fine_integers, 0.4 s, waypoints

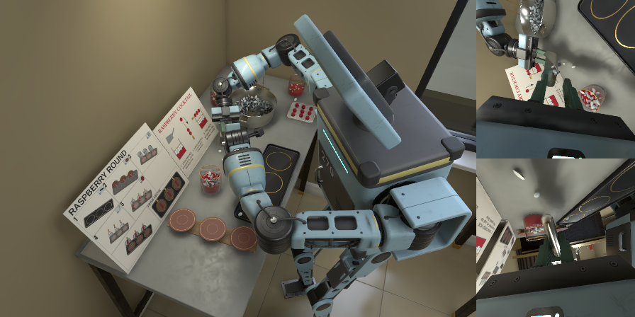R 344 -403 979, 7 84 -54, -100 9 0, 15. L 355 -284 1079, -7 -73 -68, 5 68 -73, 30. Base. Camera 542 608 1970, -16 -66 -74, -98 22 1
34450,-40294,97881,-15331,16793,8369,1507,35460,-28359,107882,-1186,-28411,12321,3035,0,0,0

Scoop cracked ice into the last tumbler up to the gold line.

34427,-40309,97839,-15335,16750,8379,0,35124,-30744,105282,-1211,-28477,12188,3035,-58,-5,3
